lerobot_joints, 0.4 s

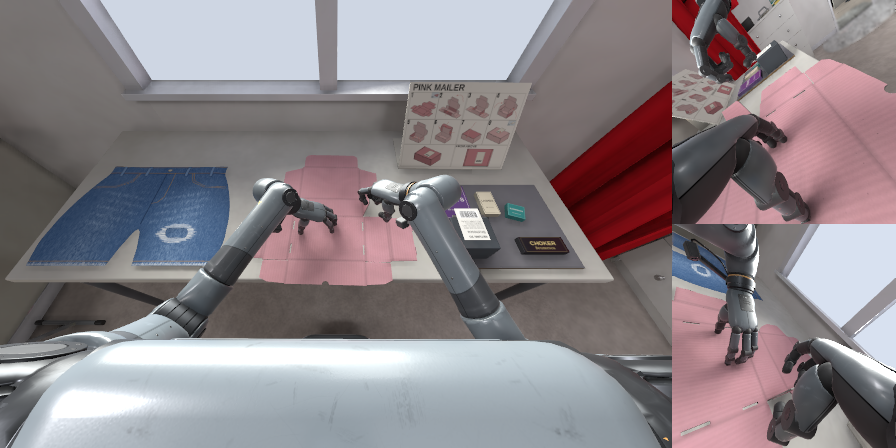R joints 1 22 -20 121 33 -67 -9, 508 -112 118, 9 14 -99, 76 64 16, 26, tips 17 18 108, 27 75 109, 6 44 75, -13 40 67. L joints 14 20 -27 97 53 -74 -51, 496 66 17, 1 -1 -100, -15 99 -1, 89, tips 17 6 124, 28 -97 125, 6 -102 123, -17 -99 121. Torso joints 666. Base. Camera 115 0 666, 53 0 -85, 0 -100 0
{"right_j1.pos": 1.1, "right_j2.pos": 22.4, "right_j3.pos": -20.1, "right_j4.pos": 120.7, "right_j5.pos": 33.1, "right_j6.pos": -66.8, "right_j7.pos": -8.8, "right_grip.pos": 27, "right_thumb_x.pos": 17.1, "right_thumb_y.pos": 17.5, "right_thumb_z.pos": 107.5, "right_index_x.pos": 26.6, "right_index_y.pos": 75.3, "right_index_z.pos": 109.0, "right_middle_x.pos": 5.6, "right_middle_y.pos": 44.1, "right_middle_z.pos": 74.8, "right_ring_x.pos": -13.1, "right_ring_y.pos": 40.4, "right_ring_z.pos": 66.8, "left_j1.pos": 13.9, "left_j2.pos": 19.6, "left_j3.pos": -26.9, "left_j4.pos": 97.2, "left_j5.pos": 52.5, "left_j6.pos": -74.5, "left_j7.pos": -50.6, "left_grip.pos": 93, "left_thumb_x.pos": 17.0, "left_thumb_y.pos": 6.1, "left_thumb_z.pos": 123.5, "left_index_x.pos": 28.2, "left_index_y.pos": -97.0, "left_index_z.pos": 124.9, "left_middle_x.pos": 5.6, "left_middle_y.pos": -101.6, "left_middle_z.pos": 123.4, "left_ring_x.pos": -17.2, "left_ring_y.pos": -98.7, "left_ring_z.pos": 121.0, "t1.pos": 666.2, "forward.pos": 0.0, "left.pos": 0.0, "turn_left.pos": 0.0}

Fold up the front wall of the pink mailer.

{"right_j1.pos": -12.2, "right_j2.pos": 15.2, "right_j3.pos": -28.2, "right_j4.pos": 130.0, "right_j5.pos": -1.6, "right_j6.pos": -73.2, "right_j7.pos": 15.3, "right_grip.pos": 30, "right_thumb_x.pos": 17.1, "right_thumb_y.pos": 15.3, "right_thumb_z.pos": 107.5, "right_index_x.pos": 26.6, "right_index_y.pos": 77.1, "right_index_z.pos": 109.0, "right_middle_x.pos": 5.6, "right_middle_y.pos": 43.9, "right_middle_z.pos": 74.5, "right_ring_x.pos": -13.1, "right_ring_y.pos": 40.4, "right_ring_z.pos": 66.9, "left_j1.pos": 13.8, "left_j2.pos": 19.5, "left_j3.pos": -27.2, "left_j4.pos": 95.1, "left_j5.pos": 52.9, "left_j6.pos": -73.8, "left_j7.pos": -51.9, "left_grip.pos": 77, "left_thumb_x.pos": 17.0, "left_thumb_y.pos": 2.7, "left_thumb_z.pos": 124.5, "left_index_x.pos": 28.2, "left_index_y.pos": -97.5, "left_index_z.pos": 125.5, "left_middle_x.pos": 5.6, "left_middle_y.pos": -99.0, "left_middle_z.pos": 124.5, "left_ring_x.pos": -17.0, "left_ring_y.pos": -98.9, "left_ring_z.pos": 121.0, "t1.pos": 665.5, "forward.pos": 0.0, "left.pos": 0.0, "turn_left.pos": 0.0}
